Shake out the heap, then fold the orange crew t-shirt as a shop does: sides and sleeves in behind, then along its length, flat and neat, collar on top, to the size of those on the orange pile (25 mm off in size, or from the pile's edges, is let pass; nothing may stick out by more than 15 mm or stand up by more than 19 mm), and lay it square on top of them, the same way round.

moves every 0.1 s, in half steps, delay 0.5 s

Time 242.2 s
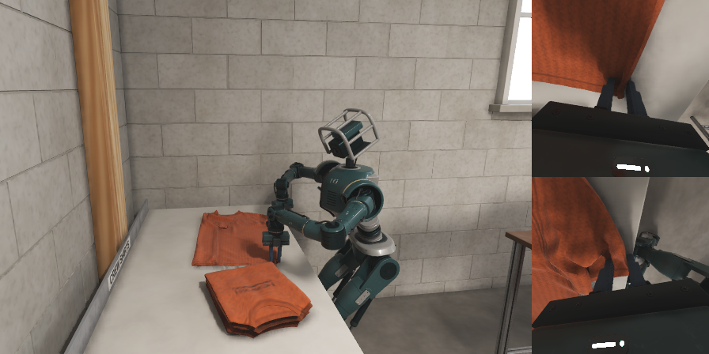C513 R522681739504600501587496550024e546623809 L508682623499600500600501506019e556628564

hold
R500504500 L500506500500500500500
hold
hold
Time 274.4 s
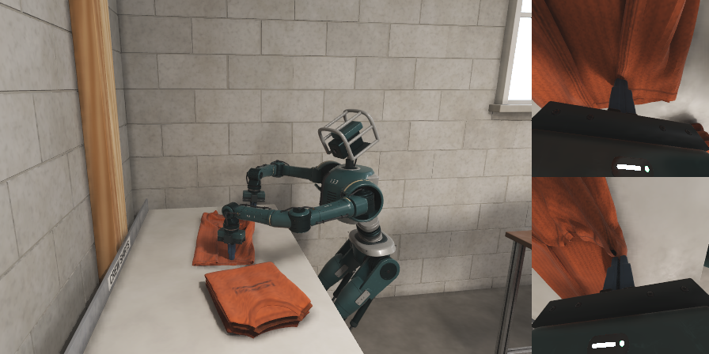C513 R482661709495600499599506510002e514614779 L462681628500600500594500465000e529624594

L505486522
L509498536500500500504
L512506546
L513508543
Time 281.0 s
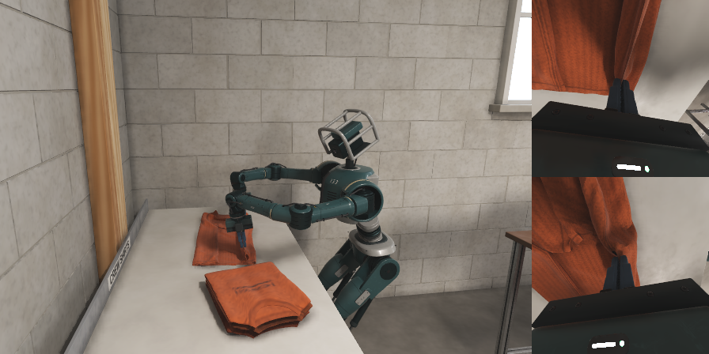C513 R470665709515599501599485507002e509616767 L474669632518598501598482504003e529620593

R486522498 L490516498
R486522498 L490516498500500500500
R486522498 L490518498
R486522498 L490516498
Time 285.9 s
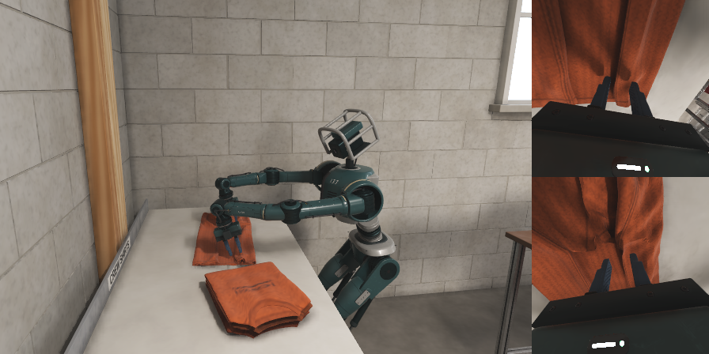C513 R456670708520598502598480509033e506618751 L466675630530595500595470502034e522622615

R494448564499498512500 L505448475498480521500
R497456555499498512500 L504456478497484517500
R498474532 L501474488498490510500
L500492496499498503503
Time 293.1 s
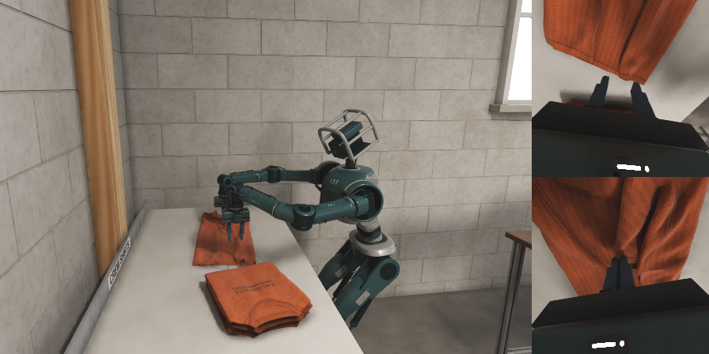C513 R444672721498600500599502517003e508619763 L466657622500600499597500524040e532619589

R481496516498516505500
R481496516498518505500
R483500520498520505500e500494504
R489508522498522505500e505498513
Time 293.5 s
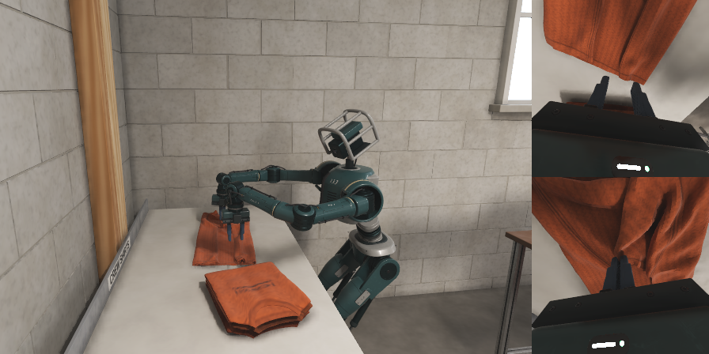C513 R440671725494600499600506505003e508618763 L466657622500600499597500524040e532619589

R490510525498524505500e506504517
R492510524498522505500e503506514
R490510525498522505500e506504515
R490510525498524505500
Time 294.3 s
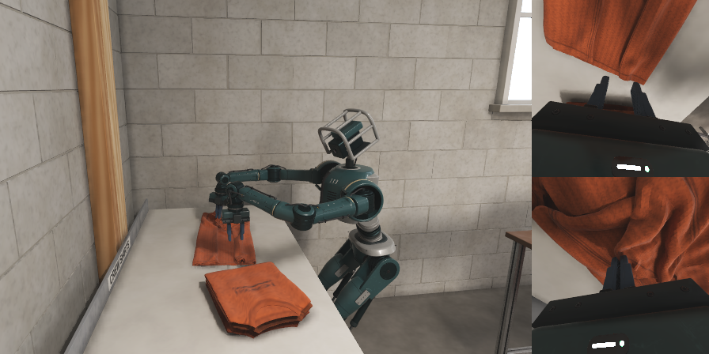C513 R434672733486599499596513476003e509618766 L466657622500600500597500524040e532619589

hold
hold
hold
R495500494501498502500
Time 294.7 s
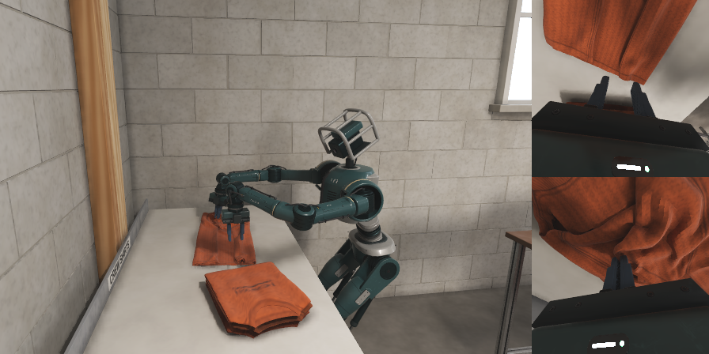C513 R432674738483599500590515460003e510619769 L466657622500600499597500524040e532619589

R488502490501496502500
R485504488502494504500
R485504488502494504500
R487504488502494504500
R488504490502494504500
R489506492
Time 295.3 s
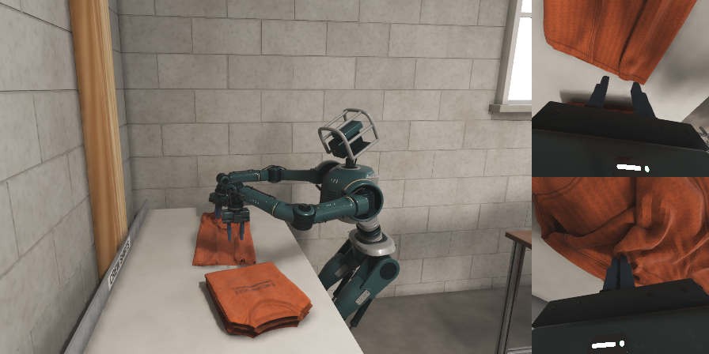C513 R432674738483598500590516460003e510619769 L466657622500600499597500524040e532619589

R494510496
R497512499
R497510499
R497506499
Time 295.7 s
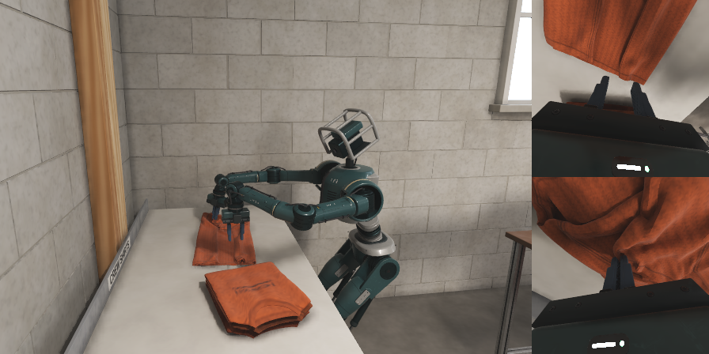C513 R429674736481598501592518464003e509620765 L466657622500600499597500524040e532619589

hold
hold
hold
hold
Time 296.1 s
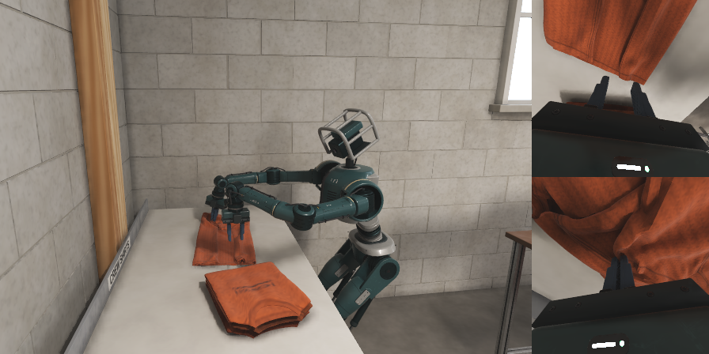C513 R427676735480598501592519466003e508621763 L466657622500600499597500524040e532619589

R500500500500500500521
hold
hold
hold
hold
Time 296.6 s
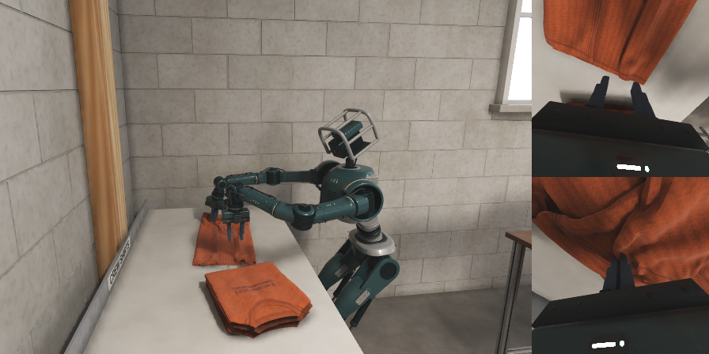C513 R427677734480598501592519466003e508621762 L466657622500600499597500524040e532619589

hold
hold
hold
R488486504500500509503
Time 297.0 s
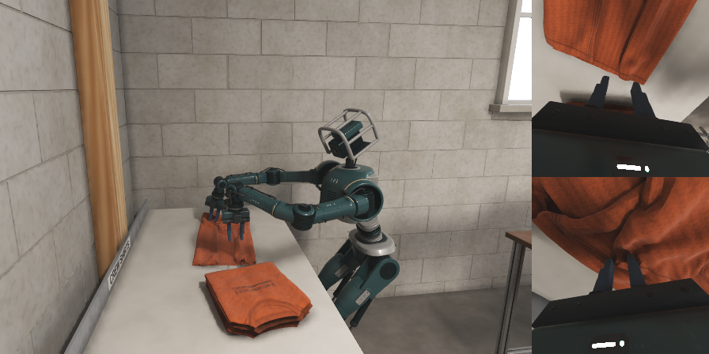C513 R427677734480598501592519466024e508621762 L466657622500600499597500524040e532619589

R482470505500498518506
R500456500501488511500
R524450494504478500503
R535446489505474493500e506470524
R537446488505472493503e505470518
R537448488504472491500e508472516
R537450485504474491500
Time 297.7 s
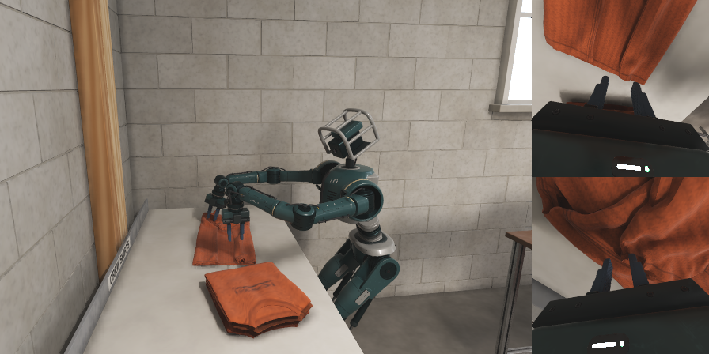C513 R425673735472596501591526467030e509620764 L466657622500600499597500524040e532619589

R539460476505474493500
R542472463504476495500
R542476458504476494500
R542476458504476494503
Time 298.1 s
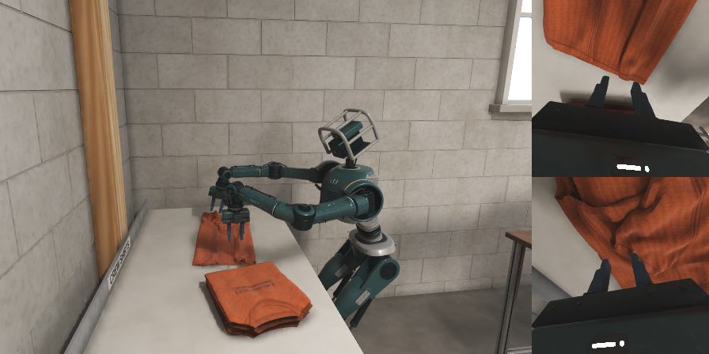C513 R432662733476597499596523487036e510615770 L466657622500600500597500524040e532619589

R543476458503476496500
R543476458503478496500
R542476458504478494500
R538480460504478494500e499482489
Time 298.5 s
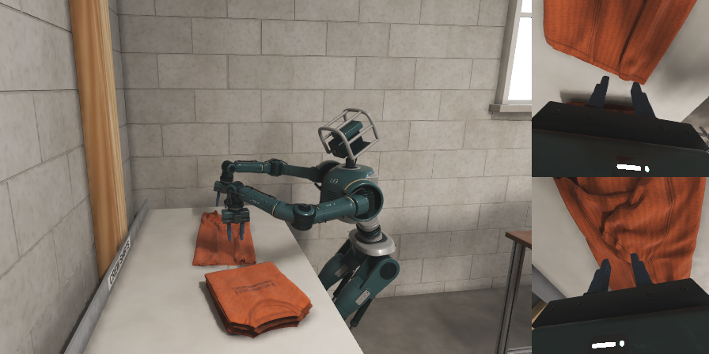C513 R441654727481598499598519505036e511611772 L466657622500600499597500524040e532619589

R525488474e498488492
R509494491500496500500e498498496
hold
hold
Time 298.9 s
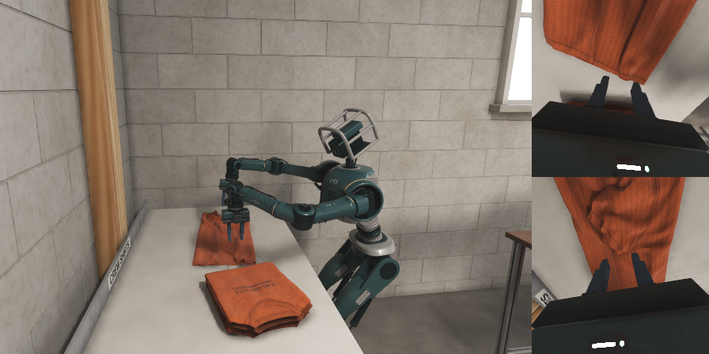C513 R450649718484599498596516523039e511609772 L466657622500600499597500524040e532619589

hold
B500502498
B500505494
B499510489
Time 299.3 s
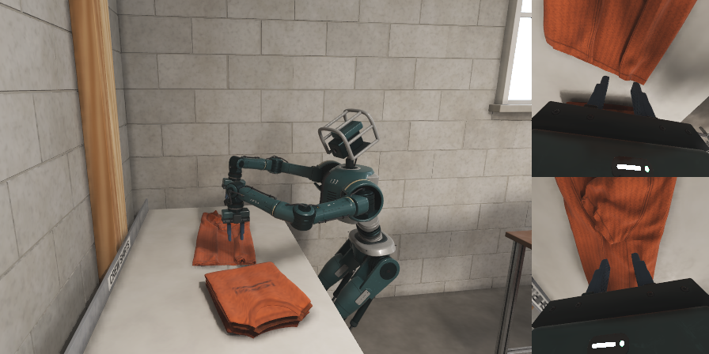C513 R454647714486599498594514531039e511607770 L466657622500600499597500524040e532619589

B499514484
B498518480
B498521476
B498524473
B498528469
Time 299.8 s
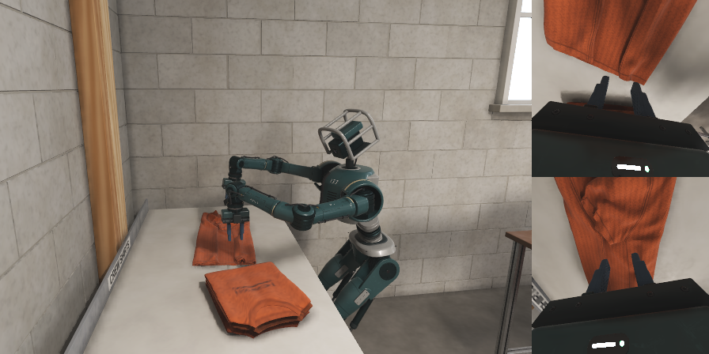C513 R454647714486599498594514530039e512607770 L466657623500600499597500524040e531619589

B498531465
B497533462
B497535460
B497537459
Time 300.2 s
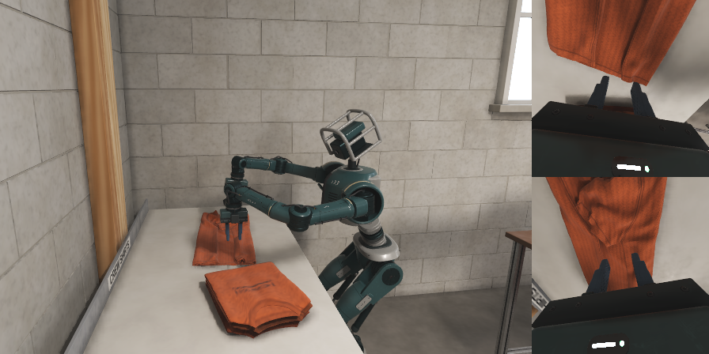C513 R458647715486599499596514524039e518607768 L464657623500600499598500518040e527619586

B498538458
B497539456
B497539455
B497539455
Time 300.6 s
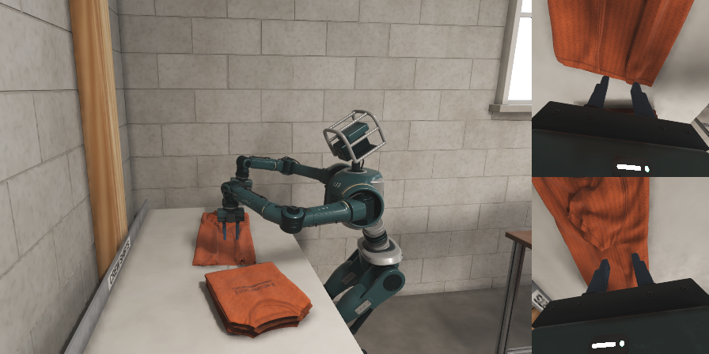C513 R464647717486599500598514515039e529607763 L461657625500600499600500508040e520619581

B498539456
R500502500 B497538457
B497537458
B497535460
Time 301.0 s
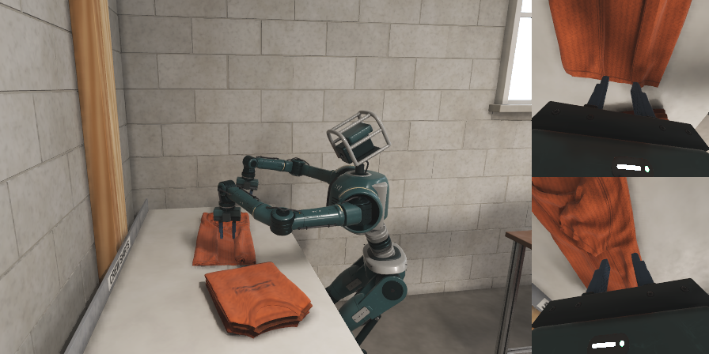C513 R472647719486599502599514502039e542607756 L457657627500600499600500496040e511619577

B498534463
B498531465
B498528468
B498525472
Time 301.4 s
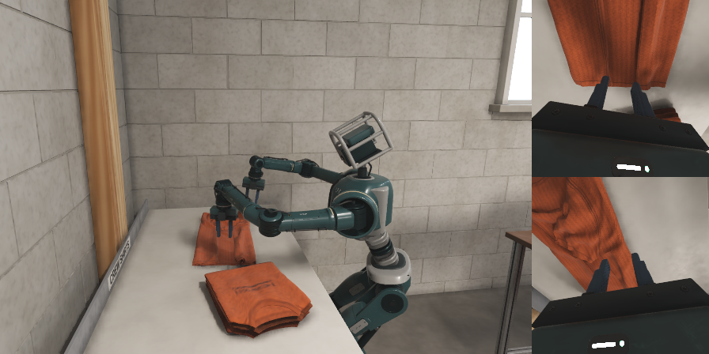C513 R480647719487599504598514489039e555607747 L454657631500600499598500483040e500619574

B498522476
B498518480
B498514484
B499510488
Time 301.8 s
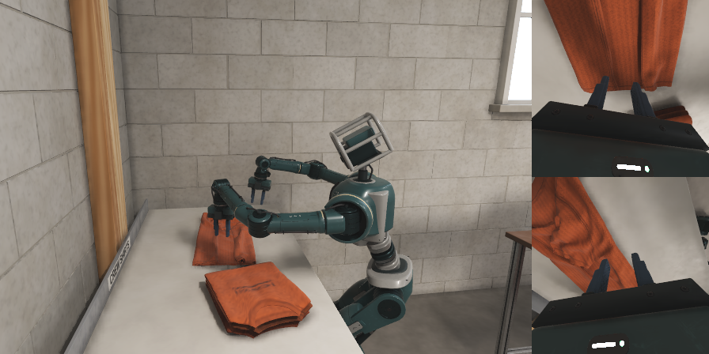C513 R487647719487599505597514478039e565607738 L451657634500600499596500472040e491619572

B499506493
hold
hold
hold
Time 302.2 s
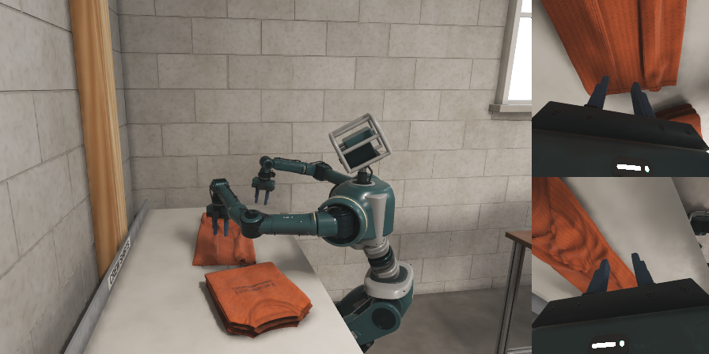C513 R492647718488599506595514471039e571607731 L450657636500600500594500465040e484619571

hold
hold
R498504474502486499500 L495502494503486501500
R493508447504472498500 L487504488505470502500
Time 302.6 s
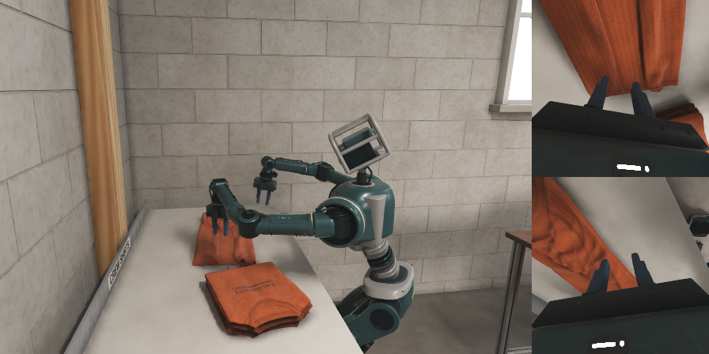C513 R494647717488599507594514469039e573607729 L449657636500600500593500462040e483619571

R491512435504464498500 L484506486505464502500
R491510435504464498500 L486504485505464502500
R493510438504466498500 L486504487504464503500
R494510436504464498500 L486506485505462502500
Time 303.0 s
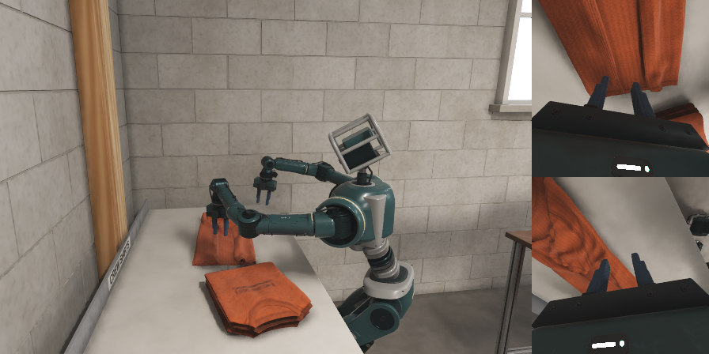C513 R494647717488599507594514470039e573607729 L450657637500600500593500463040e483619571

R492512437503464496500 L484506486505464502500
R492512437503466496500e473500478 L484504486506464504500
R492512437504466498500e472496476 L486504485506464504500
R494510436504464498503e475500477 L486506485505464502500
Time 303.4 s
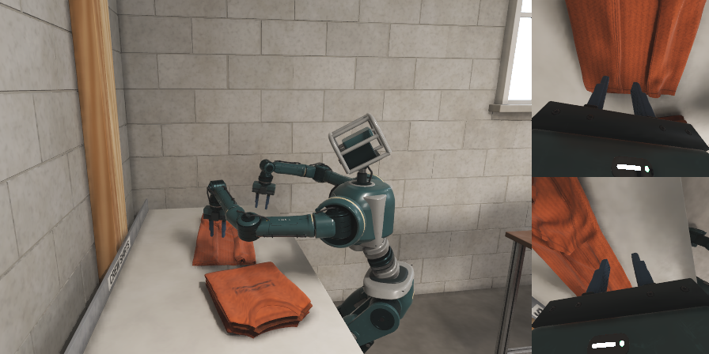C513 R492649704488599506599513495039e569608727 L446658634498600503599503489040e482621567

R494510436504464498500e474502475 L486506485504464503500
R492510437504466498500e472500472 L484504486504464503500
R492510437504466498500 L484504486505464502500
R492510437504466498500 L486504485505464502503
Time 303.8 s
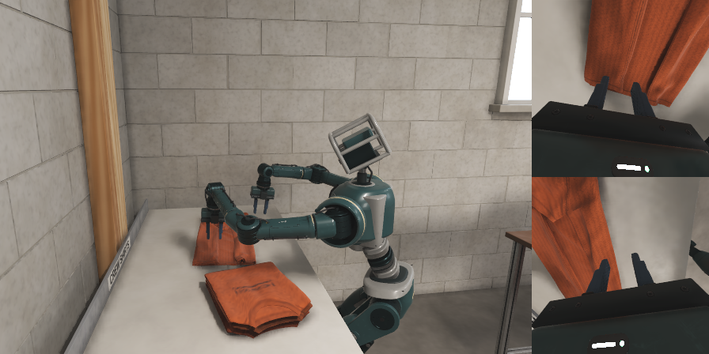C513 R491652690488599506597510521039e564609723 L443659631494600506599505516040e482622564

R492512437504466498500 L486504485505464502500
R494512436504464498500 L486504485506464504500
R494510436504464498500 L484506486506464504500
R492510437504466498500 L484506486505464502500
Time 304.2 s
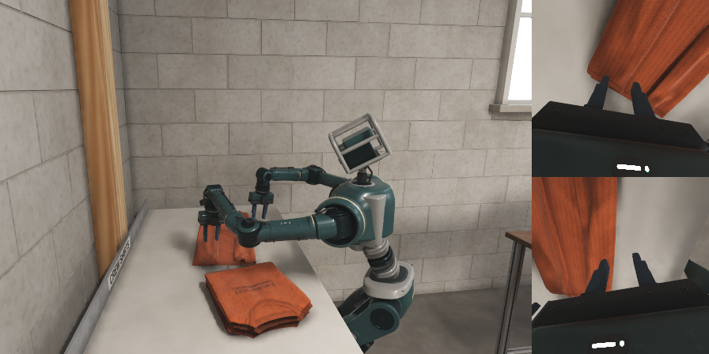C513 R489654677488599505589508546042e558608717 L440660628491599508591505542040e483623561

R492512437503466496500 L486504485505464502500e501500488
R495512437503464496500 L485504483505464502500e502498486
R494510436504464498500 L485504483505464502500
R492510437502466499500 L486506485505464502500
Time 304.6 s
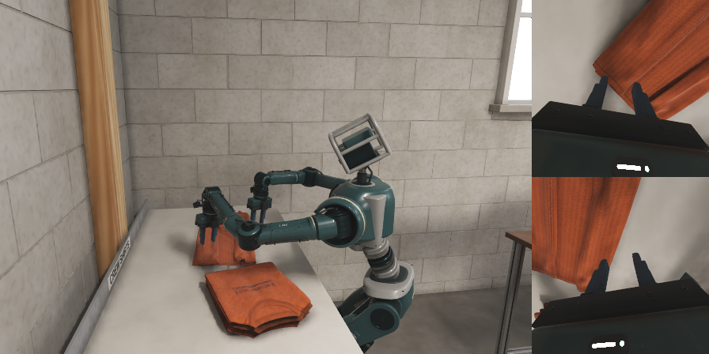C513 R488656663489599505574505567042e552609710 L437661624486599509576505565043e483625558

R492512437502466499500 L486506485504464503500
R493510438504466498500 L486504485505464504500
R495510437504466498500e480496447 L485504483506464504500
R494510436504464498500 L485504483505464502500
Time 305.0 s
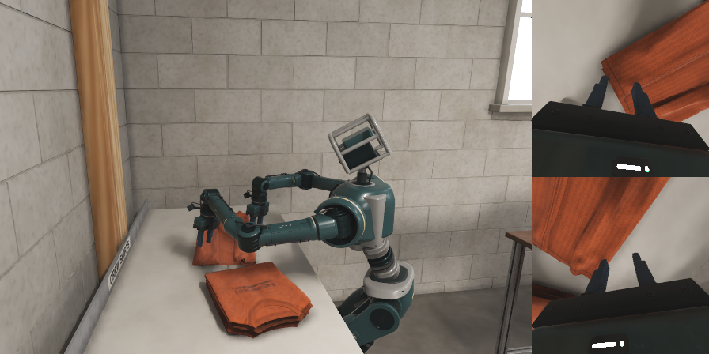C513 R486658650490599505554502584042e546610701 L433662621483598509556503583043e483625555

R492510437504464498500 L485506483505464502500
R492512437504466498500 L486506485505466502500
R493512438504466498500 L485504483505464502500
R495510442502468499500 L486502485504466503500
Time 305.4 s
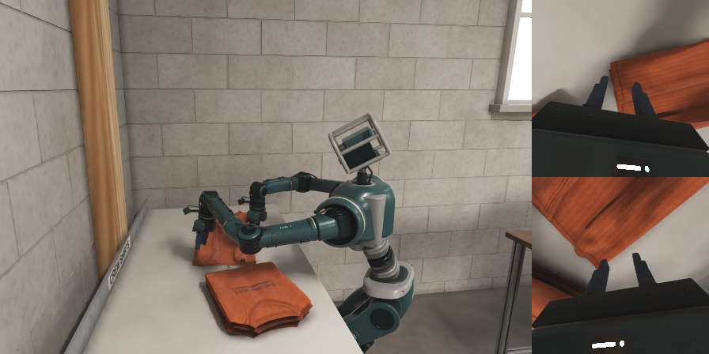C513 R485661637490599504531499595042e541611691 L430663618478597507532500595043e484626554

R497506463502480499500 L491502491504480503500
L496502497501494502500
hold
hold
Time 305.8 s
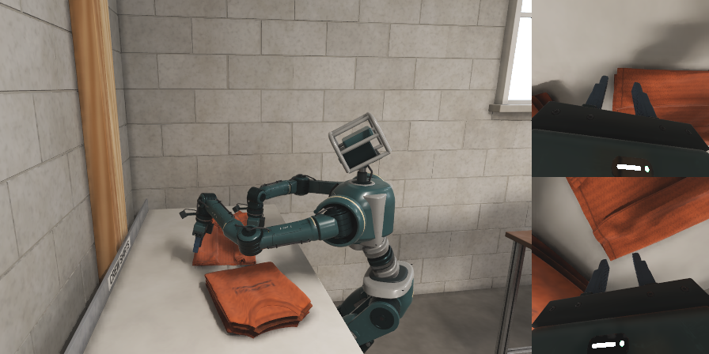C513 R483663623491599505506496600042e538611679 L427664615475597505506496600043e484627552

L500500500500500500500
hold
hold
R502500499
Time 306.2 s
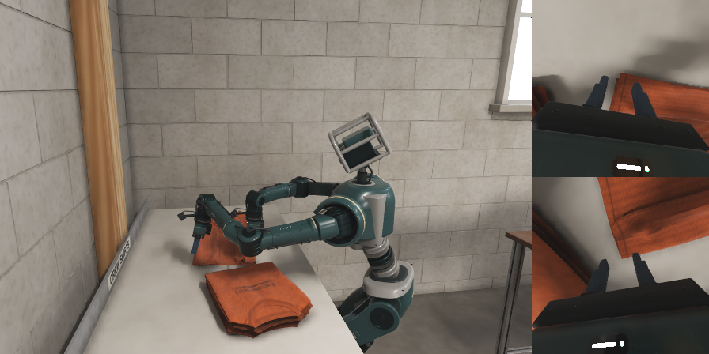C513 R483664617491600505493495600042e537612671 L425664613474596503493495600043e484628552

hold
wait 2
R504522503501496497500 L504522503501500497500
R505544504502492495497 L505544506502500495497
R505556506502490495500 L505554506501500493500
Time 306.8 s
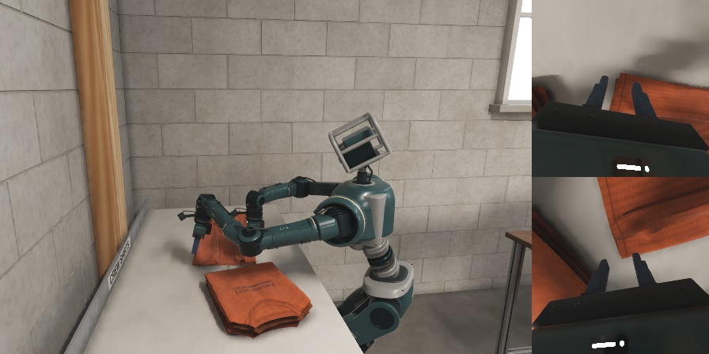C513 R483664617491599505494495600042e537612671 L425664613474596503493495600043e484628552

R507552505502492495500 L505550506501500493500
R506538504 L505538504
R501526502501498497500 L503528501
R500520500e503504501 L500520500
R500520500 L500520500
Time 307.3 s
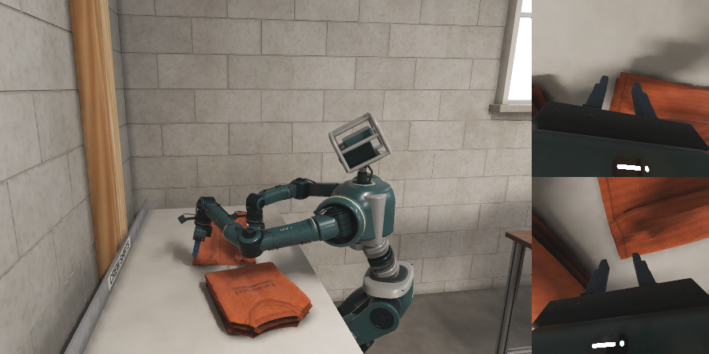C513 R483668617493600505491494599042e537615671 L426669613475597504493494600040e484630552

R500518500 L500520500
R500518500 L500520500
L500512500
R500504500
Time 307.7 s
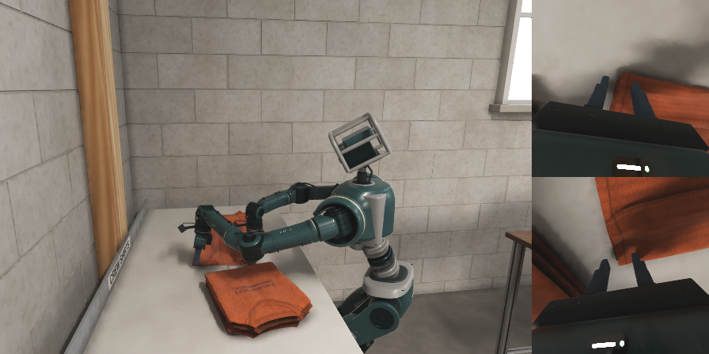C513 R484677618496600506487494599039e537619671 L427677614479598504493494600040e485633553

hold
hold
R500504500500500500496 L500506500500500500496
R500504500500500500491 L500504500502500499491
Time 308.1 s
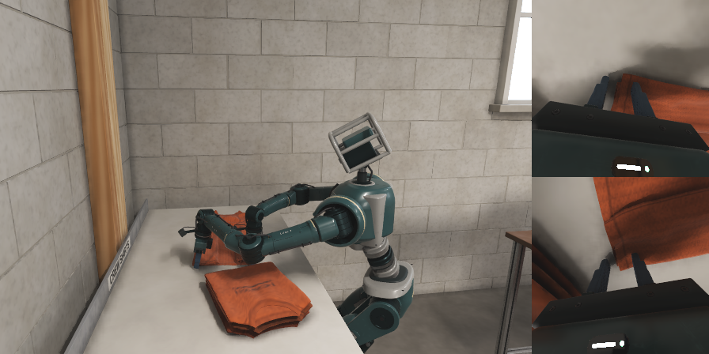C513 R484681618496600506486494599039e537621671 L427682614479598504493494600040e485635553

L499504498
R500504500500500500495 L499506498499500498494
L499506498500500500500
R500504500502500499492 L499506498500500500493
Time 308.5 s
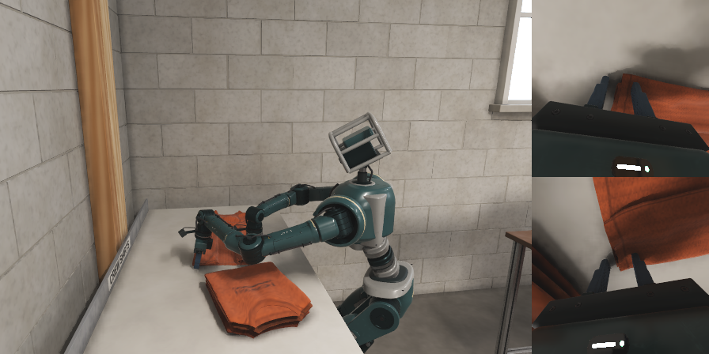C513 R484681618496600506486494599039e537621671 L427682614478598505493494600039e486635553

hold
R500504500500500500496 L499506498500500500496
R500504500500500500500
R500504500502500499495 L499506498502500499495
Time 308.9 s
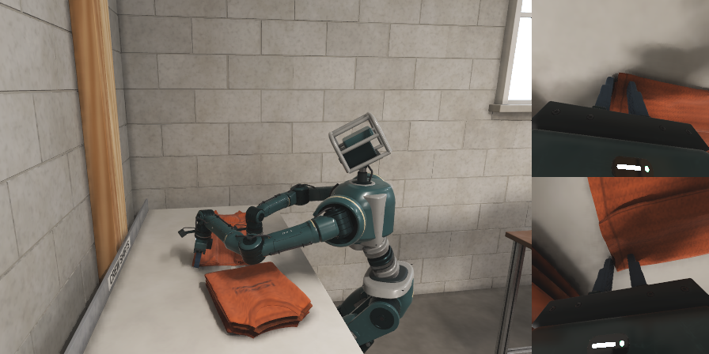C513 R484681618495600507487493599026e537621671 L427681615479597506493492599025e486635553

hold
R500504500502498499497 L502506499499500498497
L500506500500500500500
hold
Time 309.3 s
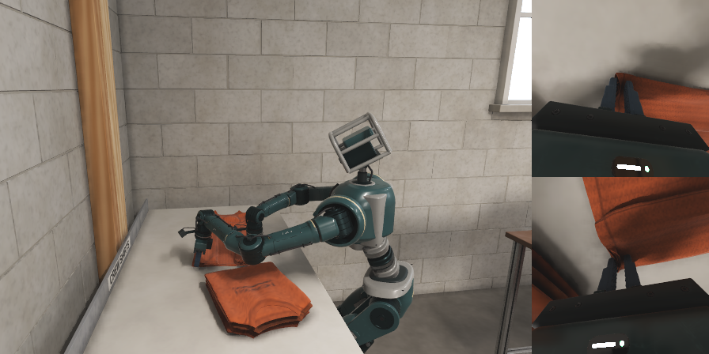C513 R484681618495600507487492599014e537621671 L426681615478597507493491599015e486636553

hold
R500504500502500499500
hold
L500506500502500499500
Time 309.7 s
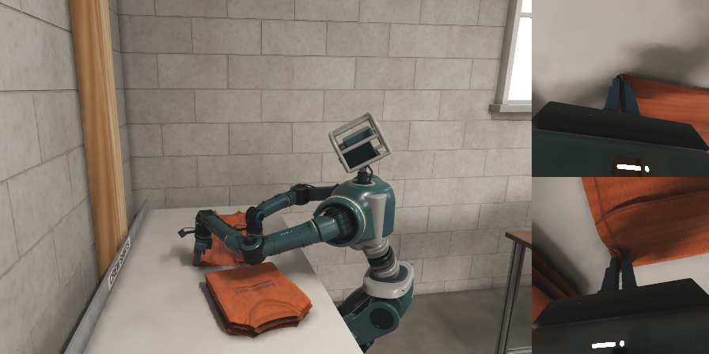C513 R484681618495599509486491599007e537620670 L427681615478597508493491599006e486636552

R499504503500502500500
hold
R501504502500500500500
hold
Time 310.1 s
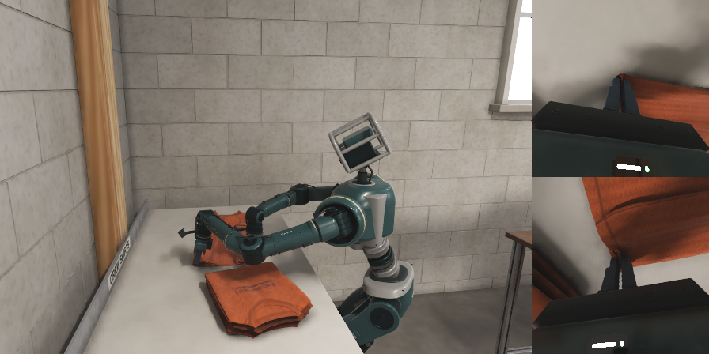C513 R484681618495599510486490598007e537620670 L426681615478597508493490599006e486636552

hold
R498494505498502501500 L501494502497500499500
R499482507496502502500 L500484504496500502500
R498474510496502502500 L498476510496500505500e491482509
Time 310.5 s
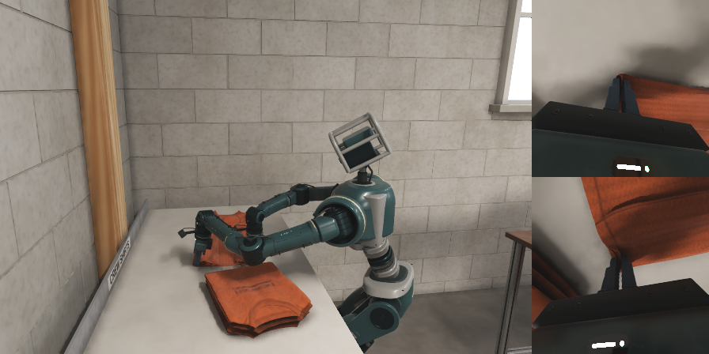C513 R484681618495599510487490599007e537620669 L426681615478597509493489599006e486636552

R500470509496502502495 L500472509495500503495
R500470509495502503500e501480520 L499470507495500503500e496488509
R500472509496502505500 L500472509e497488511
R500474509497502504500 L500472509497500504500
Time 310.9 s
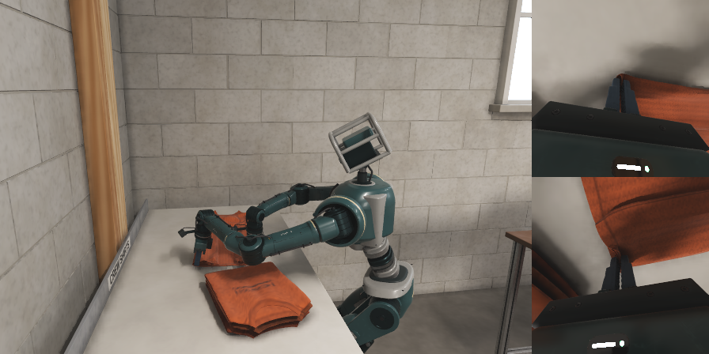C513 R484680619494599509487490599005e537620670 L427680615478597508493490599005e486636552

R499474507496502502500 L499474507497498504500
R498484505 L500486504496498502500
hold
hold
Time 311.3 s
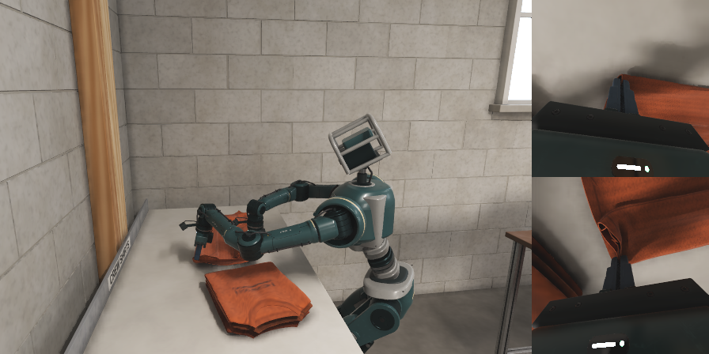C513 R484674621492600506489493599003e537617675 L426675617475597505494493600004e484633554

hold
hold
R501486511496500502500 L498486510497500504500
R499470521495500503500 L499470521496500505500
